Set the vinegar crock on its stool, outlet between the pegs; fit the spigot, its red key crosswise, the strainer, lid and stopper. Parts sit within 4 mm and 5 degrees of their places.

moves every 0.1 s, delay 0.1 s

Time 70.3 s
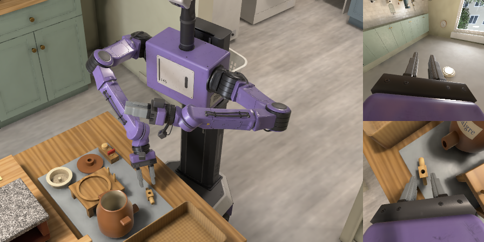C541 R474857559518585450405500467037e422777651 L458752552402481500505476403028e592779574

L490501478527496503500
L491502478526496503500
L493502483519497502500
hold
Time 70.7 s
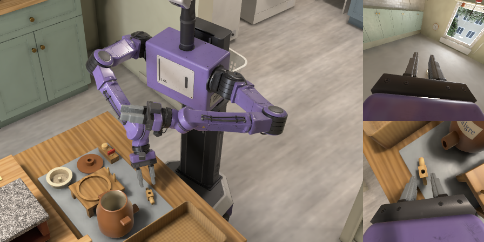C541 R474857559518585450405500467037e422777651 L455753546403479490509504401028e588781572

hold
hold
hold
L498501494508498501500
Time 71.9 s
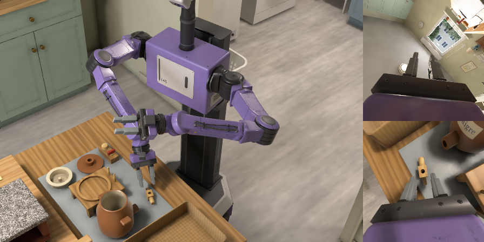C541 R474858559517585450406500467037e422777651 L451757533406482471517550415028e581790568

L494515477527493504500
L494516477526493504500
L495517477526492504500
L495519478526492503500
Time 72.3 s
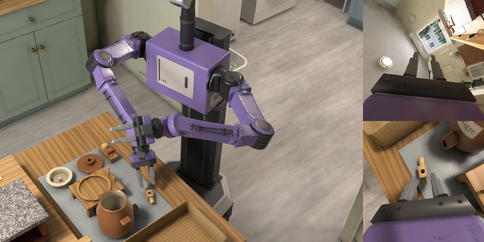C541 R474858559517585450406500467037e422777651 L449761526409488460519572434028e577794567

L495519479526492503500
L496520479526491504500
L496521480525491504500
L498523480525490504500e485511498
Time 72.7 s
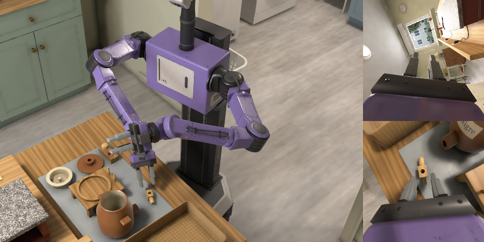C541 R474858559517585450406500467037e422777651 L447767520413497451521588457028e573796566

L498524481525490504500
L499524482525490504500
L499525483525490504500
R500499500 L499525485525489504500
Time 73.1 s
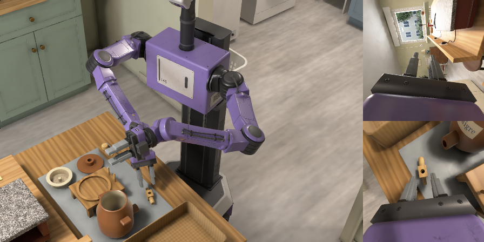C541 R474858559517585450406500467037e422777651 L447774514418507443520597483028e569799565

L500526485524488504500
L501527487524488504500
L501528487524487504500
L502528488524487504500
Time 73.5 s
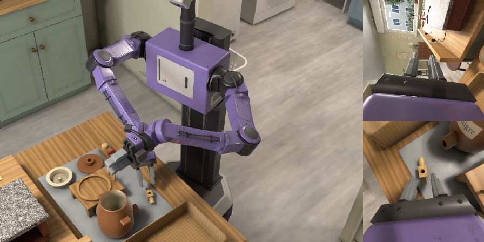C541 R474857559517585450406500467037e422777651 L447782509425518437516598510028e565800565

L502528490524487504500
L503528491523486504500e486505500
L503529493523486504500
L503529494523486504500
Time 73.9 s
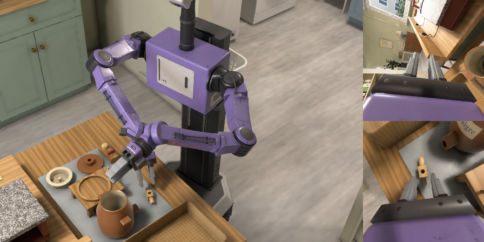C541 R474857559517585450406500467037e422777651 L448790506433531433508593535028e561801565

L504529495523485504500
L505529496522485503500
L505529497522484503500
L505529499522484503500
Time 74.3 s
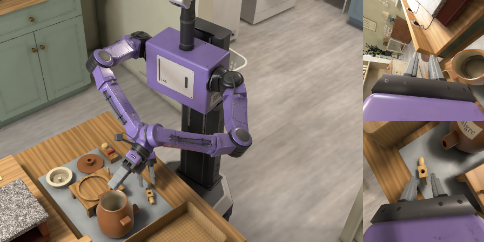C541 R474857559517585450406500467037e422777651 L449799505441545432498583556028e557802565

L505528501522483503500
L506528502521483503500
L506527503521482503500
L507528504521482502500e487503502
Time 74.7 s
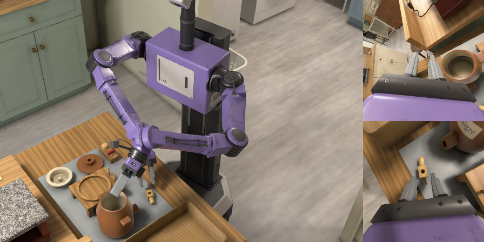C541 R474857559517585450406500467037e422777651 L450808505451558435484568572028e554802565

L507527506520482502500
L507527507520482502500
L507525508520481502500
L506524510520481502500
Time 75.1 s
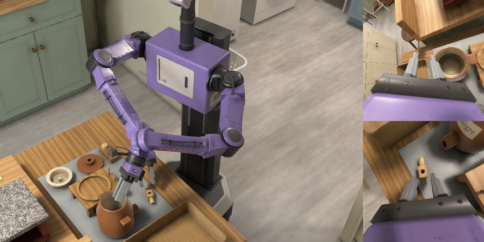C541 R474857559517585450406500467037e422777651 L452816506461570440468551580028e550803565

L506523511519480501500
L506523513518481500500
L506521513517481500500
L506518512515484500500
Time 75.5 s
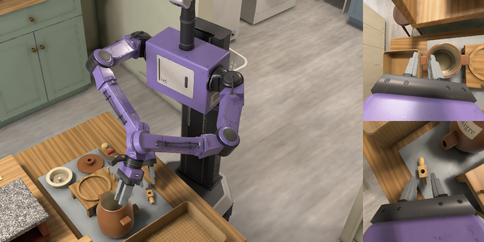C541 R474857559517585450406500467037e422777651 L454823509471580448451535580028e546802566

L504514511513486500500
L503510508509489500500
L502507506507492500500
hold
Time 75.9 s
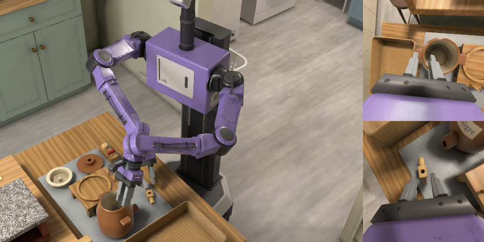C541 R474857559517585450406500467037e422777651 L455827512478587455440524576028e543802566

hold
hold
hold
L500504498
L499508496
